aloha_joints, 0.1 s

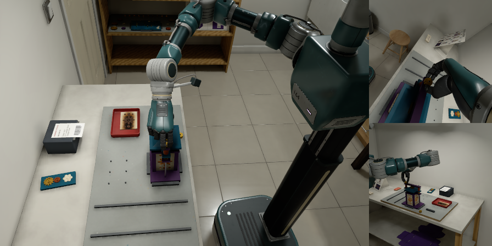R joints 99 42 -111 101 115 -42 -34, 510 -25 238, -1 0 -100, 16 99 0, 18, tips 13 30 124, 24 62 125, 6 64 125, -10 43 56, -22 42 51. Torso joints 784. Base. Camera 609 552 916, -18 -68 -71, -98 20 6
[1.727, 0.726, -1.930, 1.763, 2.004, -0.734, -0.598, 0.18, 0.013, 0.030, 0.124, 0.024, 0.062, 0.125, 0.006, 0.064, 0.125, -0.010, 0.043, 0.056, -0.022, 0.042, 0.051, 0.784, 0.000, 0.000, 0.000]

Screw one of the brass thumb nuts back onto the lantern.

[1.876, 0.714, -2.128, 1.893, 1.703, -0.526, -0.020, 0.03, 0.016, 0.047, 0.119, 0.023, 0.055, 0.122, 0.006, 0.055, 0.122, -0.010, 0.043, 0.056, -0.021, 0.041, 0.052, 0.785, 0.000, 0.000, 0.000]
